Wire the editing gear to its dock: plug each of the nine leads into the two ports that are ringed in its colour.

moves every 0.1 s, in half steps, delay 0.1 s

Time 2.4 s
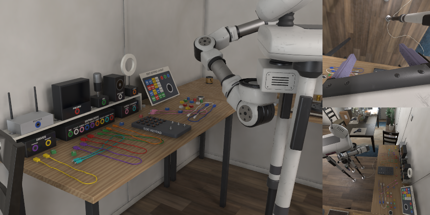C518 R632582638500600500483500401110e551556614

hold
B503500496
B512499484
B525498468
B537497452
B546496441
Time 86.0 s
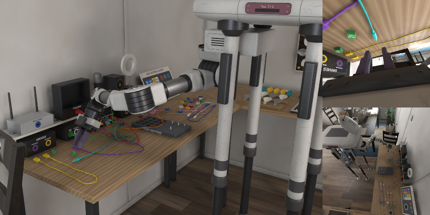C518 R416657584462582458574500432029e487588535

R501542497500496500500e497520509
R502548499500496500500e498524508
R500546500
R500538500
R500532500
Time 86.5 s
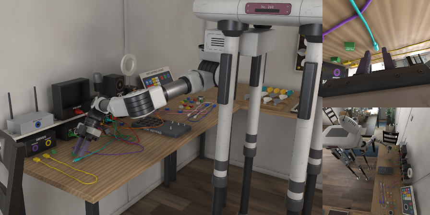C518 R416667584463582457575500434029e486594537

R500526500
R500516500
hold
R500506500500498500471
hold
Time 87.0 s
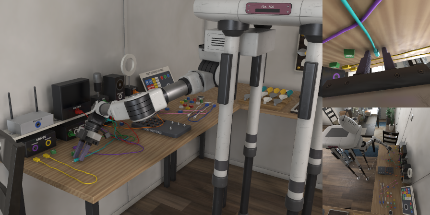C518 R416669584462582456575500434029e487596538

hold
hold
hold
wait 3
R500484500
R504462502502504499500e501474490
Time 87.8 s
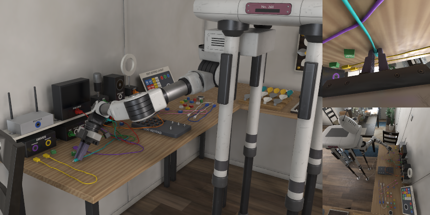C518 R416667584463582456576500435011e487596538

R518432519500512500500e502458484
R541416543500522500500e503454483
R560414568500534500500e503454486
R573422584500540500500e498456494
R577434598500542500500e488462511
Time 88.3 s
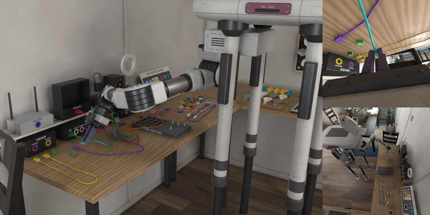C518 R430647599452582468556500417011e487584534

R578446606499540498500e476472528
R577458615501538497500e466482547
R574464621502536499500e460494563
R572472625500534500500e453496574
R568480628500532500500e451498593
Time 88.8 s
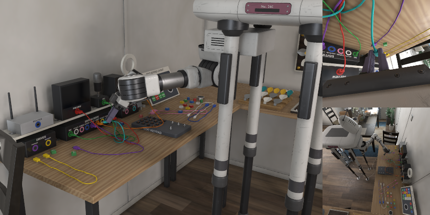C518 R447638626445582483529500404011e478580547

R564486628500530500500e453498603
R561486630502530499500e461504610
R559492631500530500500e466506619
R557494633500528500500e473502621
R554496635500528500500e482502625
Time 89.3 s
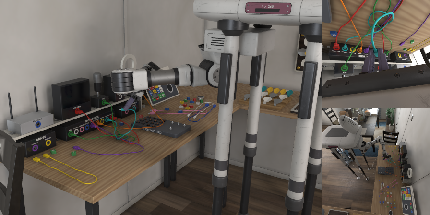C518 R463635660443582498503499400011e468580576

R551498637502528499500e492502621
R547504639502528499500e501504620
R543510640500530500500e508508613
R532516642501534502500e515508605
R521522643503538501500e520506595
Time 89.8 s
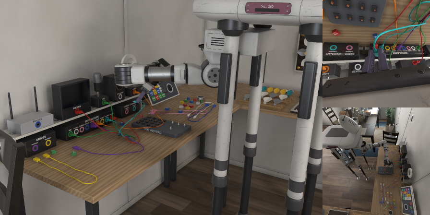C518 R474637697445582513477499403011e469582608

R507534640502544499500e522514579
R492544633502544499500e522518565
R484552609503538501500e520522552
R480556581503528501500
R478558550
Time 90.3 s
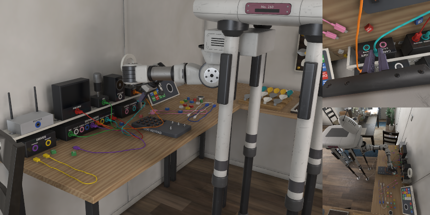C518 R473648727452582530446500416011e475586624

R481558532
R492552524
R505542526500502500500e516516528
R513532527
R516524523
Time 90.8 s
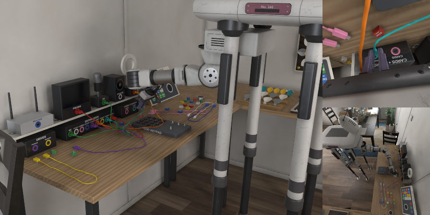C518 R473661736453582532444500417011e479592631

R511516512
hold
R500500500
hold
R498500501
R488502508
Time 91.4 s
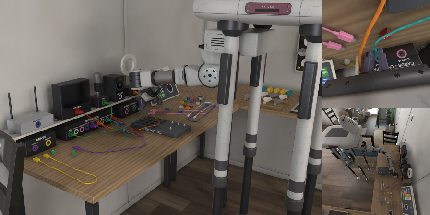C518 R474662737453582532444500417011e480594633

R478504514500498500500
R475504517
R478502514
R480500513501500502500
R480500513502500503500
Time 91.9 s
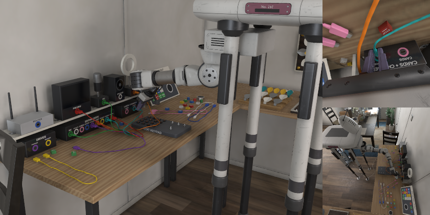C518 R469662740453582531445500416011e482595635

R475500517
R470500520505500504500e505496511
R475500517
R475500517
hold
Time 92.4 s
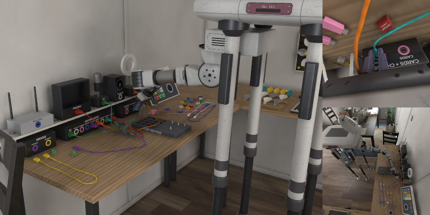C518 R467662741453583530445500416011e483594636

hold
R487500509504502502500
R495498503503502501512
R497498502
hold
R497500502
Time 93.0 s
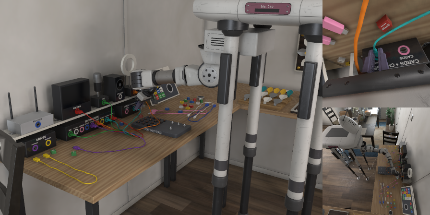C518 R467662741453583531445500417020e482594636

R503500501
R513486491
R527470482
R540454473e484474484
R550442467e482466481
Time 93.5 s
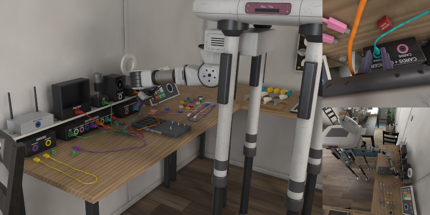C518 R470658739453582532445501417023e480592633

R558426461e482458481
R563414458500498500500e484460479
R567404463500494500500e493454497
R562408478497488499507e505452518
R545438511497476499500
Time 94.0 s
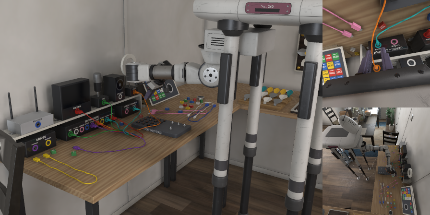C518 R486638730452582531447501415023e477580631

R526478543497466499510
R514514560500462500500
R511534563500462500511
R511552563498462501500
R512566562498462501500e588532585
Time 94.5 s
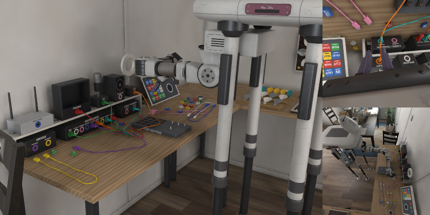C518 R492636741445582514475500403023e492584652

R513574556501464502500e590534574
R511570548501470502500e590536563
R506556534501478502500e575528548
R504538524501486502500
R501520512
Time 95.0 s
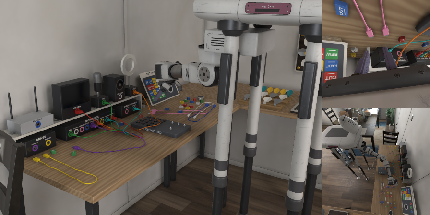C518 R495653754443582498502500400034e513591667

R501508504
hold
hold
hold
R498514501500498500500
R495528503
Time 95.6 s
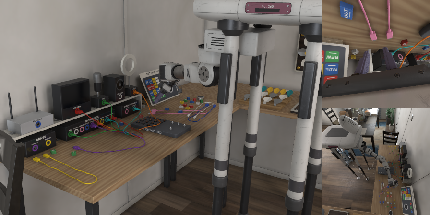C518 R495655755443582498503500400034e514592668

R495544503500496500500
R494548502500496500500
R497548502
R498540501
R501532502
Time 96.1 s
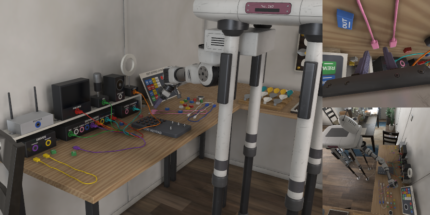C518 R494666755443582497506500400034e521598669

R500524500
R500516500
hold
R500506500499500498466
hold
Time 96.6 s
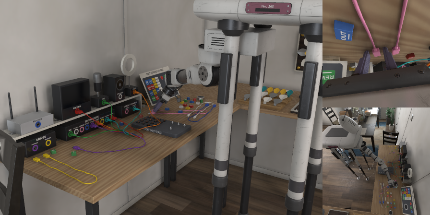C518 R493669755443582497506500400033e522599670

hold
hold
hold
hold
hold
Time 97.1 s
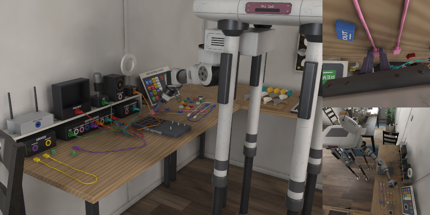C518 R494669756443582497505500400016e522599670

hold
R499488496
R501466494
R506432494500504500500e452462486
R514410488500512500500e434450477
R524394474500522500500e415446458
R530392458500528500500e408446446
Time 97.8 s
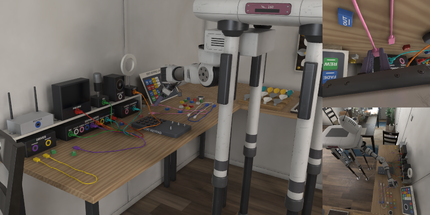C518 R496655754443582500499500400016e509590665

R516402434500532500500e398452426
R497422413499534498500e395458411
R470450397499534498500e393468391
R449476395499534498500
R425504413499532498500
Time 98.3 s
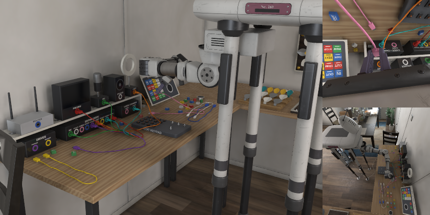C518 R494635731446582519467501405016e483581640

R406526438500532500500e439504387
R398548462498528501500e456512402
R402558479500524500500e473522427
R422566492500518500500e486530454
R445564501500512500500e495528474
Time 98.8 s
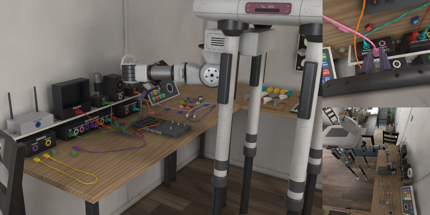C518 R470647721452582530447500415016e472585618

R467562505e502530492
R478560507e506528506
R487550509
R490538507
R495520503
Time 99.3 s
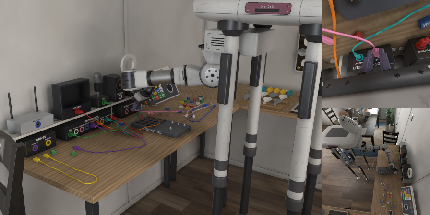C518 R464660723453582531445500417016e473592618

hold
hold
hold
hold
R490504507
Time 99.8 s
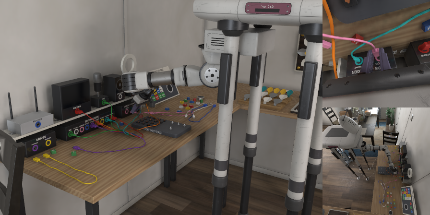C518 R464661723453582531445500417016e474593618

R479508512
R476508514
R479504512
R479502512501500502500
R478500514502500503500e503496508
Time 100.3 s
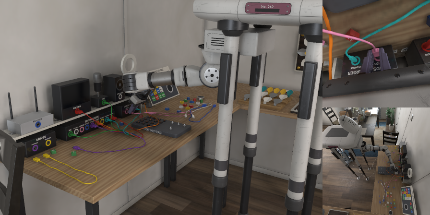C518 R459663726453582531445500417016e475594620

R473502518e503494512
R470502520503502505500
R472502519
R478502514
R478502514505500504500
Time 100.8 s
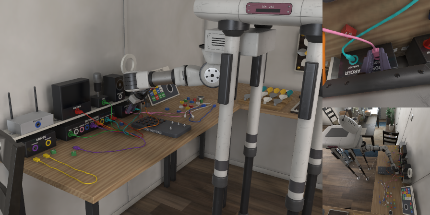C518 R457663727453583531445499417016e475593622

hold
R481502515
R489502509504500502500
R498500504503500501511
R498500501
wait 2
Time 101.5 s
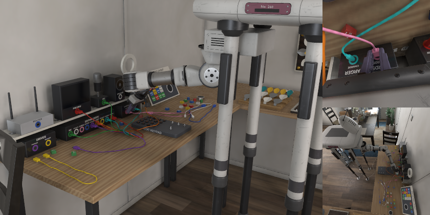C518 R457662727453582531445500417022e475593621

hold
hold
R504498499
R513488491
R525472483
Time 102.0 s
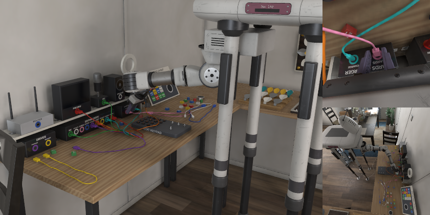C518 R458661726452582532445500417027e474593621

R538456474e487474477
R548442468e486466476
R557428462e484458469
R559416456e487456473
R555406446e486452464
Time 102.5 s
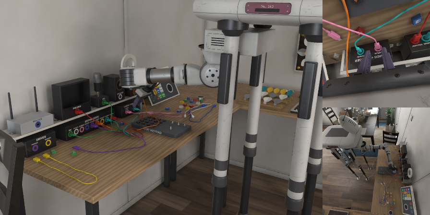C518 R472643716452582532445500417027e471585614

R540408435499500498503e485450452
R495436417e483462420
R446470401500500500505e484480386
R417490394e490488370
R413496395500500500506e500492370
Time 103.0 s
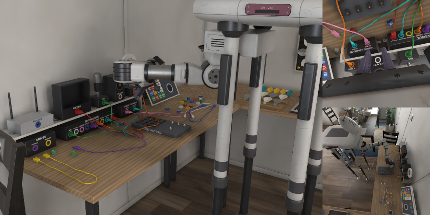C518 R464632693452582532444500417033e467576591

R413498395e509496374
R413498395e518496375
R413500395500498500500e525498382
R411498396e529494392
R411500396
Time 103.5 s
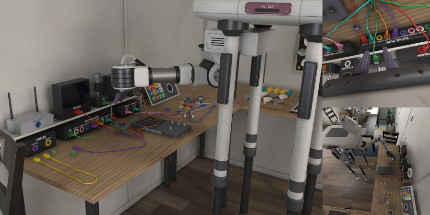C518 R444632668452582532445500417033e472575560

R413500395
R413502395
R413502395e537490430
R412508397e538488441
R414514396e532498450
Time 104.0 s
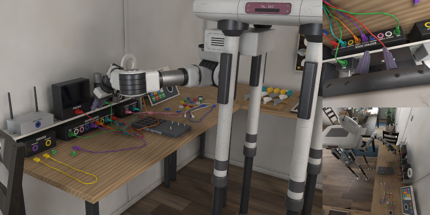C518 R421632641452582532445500416033e483575539

R414522396e530510458
R415528398500498500500e527520465
R416536400e519526478
R417546401e513528487
R420554402e509532492
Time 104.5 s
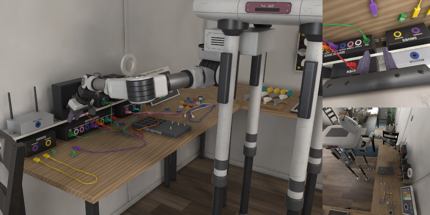C518 R399640615453582531446501416033e489580531

R423558407e503542501
R432554416e501538504
R441548429
R457538447
R471524467
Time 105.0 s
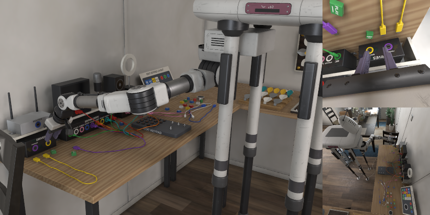C518 R383653594453582532446501416033e489589533

R486510483
hold
R500500500
hold
R500504500
R499520498500504500500
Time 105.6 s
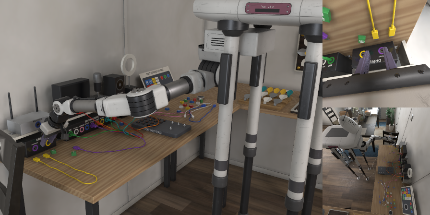C518 R381655592452582531446501416033e488591534

R501540497500508500500
R501554497500508500500
R501556497500506500500e498526511
R500550500e496520512
R500538500e501520509
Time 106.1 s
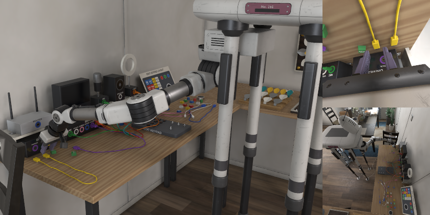C518 R381667592454582534441501419033e488598536

R502522499
hold
hold
R500506500499500498467
hold
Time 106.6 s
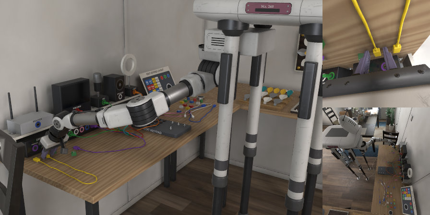C518 R381669591454582534441500419032e488599537

hold
R500506500500500500500
hold
hold
hold
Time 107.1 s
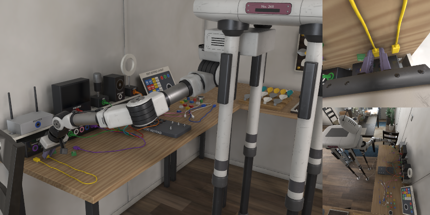C518 R381669591453582533441500419016e488599537

hold
R502484503
R508460504
R527430504e516456466
R553414508e528440448
R583412512
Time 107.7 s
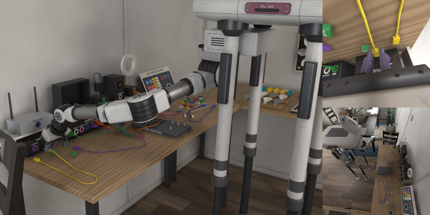C518 R386657592453582533441500419016e491591530

R604420519
R617428530502498499500
R620438543e548450456
R620452557
R619464567
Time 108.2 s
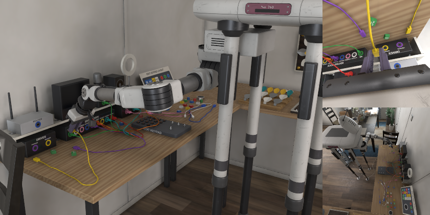C518 R415640601453582533442500418016e504579517

R615474579e507486496
R608478589
R595484603500498500500
R580486613e437506554
R559488624e417506577
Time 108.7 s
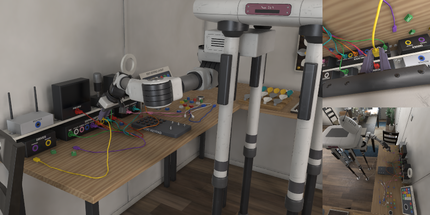C518 R442634628453582532443500418016e499578521

R538490633e405504599
R517500638501500497500e405510617
R499510635e415518629
R477532624500498500500e432530622
R458556607e451536610
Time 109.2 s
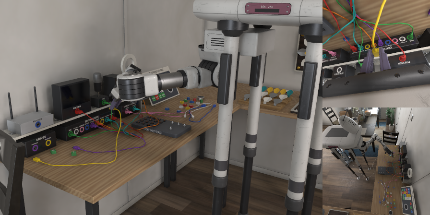C518 R443638662453582532444500417016e476582551

R451570581e468538586
R454570557
R464566536
R473562525
R487554521
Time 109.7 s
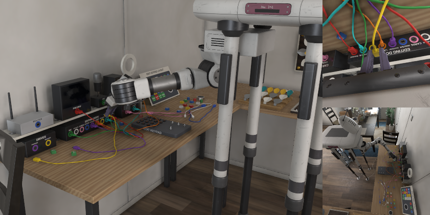C518 R434653674453582532444500417016e472592567

R503546522e499524527
R512536521
R513526520
R508516512
hold
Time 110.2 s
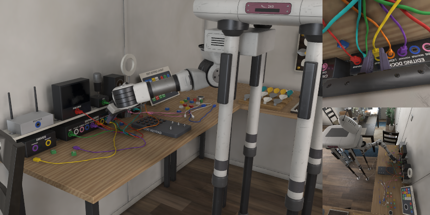C518 R435662679453582532444500417016e471597572

hold
hold
R491504504500498500500
R481508511
R477508513
R481504511
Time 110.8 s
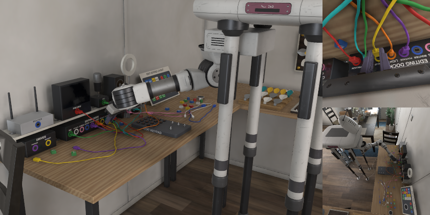C518 R432663681453582531445500417016e471598575

R485500510
R485500510
R483500511501498502500e496492515
R478502514e497498514
R473502518502500503500e498502516
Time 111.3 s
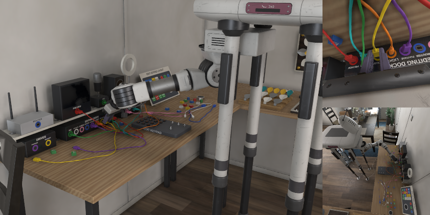C518 R429663683453583531446500416016e471597578

R470502520503502505500e498502516
R475502517
R475502517506500506500
hold
hold
R487502509505500504500
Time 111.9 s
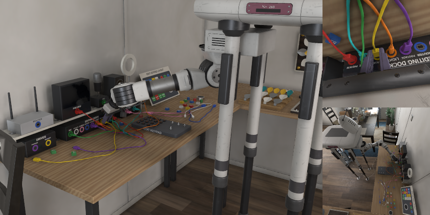C518 R429663683453583530445500416016e470596579

R495500503504500502511
R498500501
hold
hold
R498500504501500502500
